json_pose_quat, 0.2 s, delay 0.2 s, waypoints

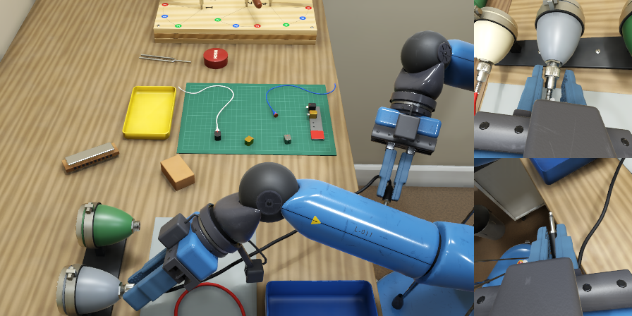R 332 -3 83, 30 70 -64, 92 -40 0, 11. L 706 150 72, 78 23 -59, -4 -92 -40, 27. Base. Camera 593 554 709, -3 -71 -70, -100 4 0
{"right": {"position": [0.332, -0.003, 0.083], "rotation": [0.232, -0.758, -0.498, -0.353], "gripper": 0.011}, "left": {"position": [0.706, 0.150, 0.072], "rotation": [0.177, -0.885, 0.104, -0.417], "gripper": 0.027}, "base": [0.000, 0.000, 0.000]}

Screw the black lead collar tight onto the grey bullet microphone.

{"right": {"position": [0.332, -0.004, 0.083], "rotation": [0.232, -0.762, -0.490, -0.355], "gripper": 0.000}, "left": {"rotation": [-0.193, -0.891, -0.065, -0.407], "gripper": 0.028}}
